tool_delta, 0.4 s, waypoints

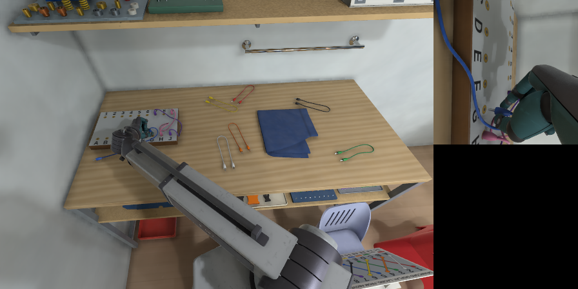R -303 710 604, 51 72 47, -64 -5 77, 0, tips 15 38 122, 16 62 122, 7 33 76, -8 30 68, -17 31 61. Base. Head -5 53. Camera 1606, 0 80 60, 100 0 0

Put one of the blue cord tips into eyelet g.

R501499503501500499501t501506498i501494499m500500500r500500499l501500501 B500500500
